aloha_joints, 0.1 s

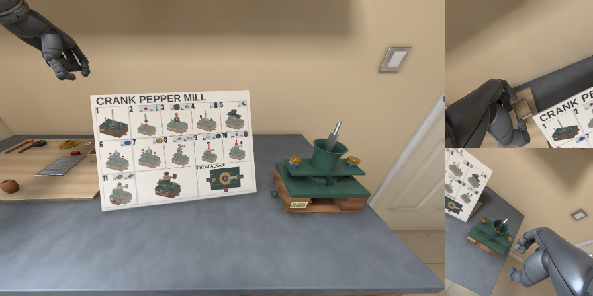R joints 160 62 -85 99 -77 109 -140, 403 -320 304, 0 0 -100, 100 1 0, 36, tips 15 21 124, 23 72 125, 6 72 126, -10 40 66, -21 39 60. L joints 141 36 -88 44 89 -91 22, 650 352 300, 3 -15 -99, -98 -19 0, 26, tips 16 -19 106, 16 -76 107, 6 -44 75, -10 -40 66, -22 -39 60. Torso joints 132. Base. Head 0 17. Camera 217 1 366, 85 0 -52, 0 -100 0
[2.469, 0.624, -1.537, 0.765, 1.554, -1.584, 0.386, 0.27, 0.016, -0.019, 0.106, 0.016, -0.076, 0.107, 0.006, -0.044, 0.075, -0.010, -0.040, 0.066, -0.022, -0.039, 0.060, 2.786, 1.082, -1.483, 1.733, -1.350, 1.910, -2.451, 0.37, 0.015, 0.021, 0.124, 0.023, 0.072, 0.125, 0.006, 0.072, 0.126, -0.010, 0.040, 0.066, -0.021, 0.039, 0.060, 0.132, 0.000, 0.000, 0.000, -0.001, 0.297]

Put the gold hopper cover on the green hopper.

[2.470, 0.624, -1.537, 0.767, 1.553, -1.584, 0.388, 0.27, 0.016, -0.019, 0.106, 0.016, -0.076, 0.107, 0.006, -0.044, 0.075, -0.011, -0.040, 0.066, -0.021, -0.039, 0.060, 2.787, 1.083, -1.483, 1.734, -1.350, 1.910, -2.452, 0.37, 0.015, 0.022, 0.124, 0.023, 0.072, 0.125, 0.006, 0.072, 0.126, -0.010, 0.041, 0.065, -0.021, 0.039, 0.060, 0.132, 0.010, 0.057, -0.002, 0.000, 0.299]
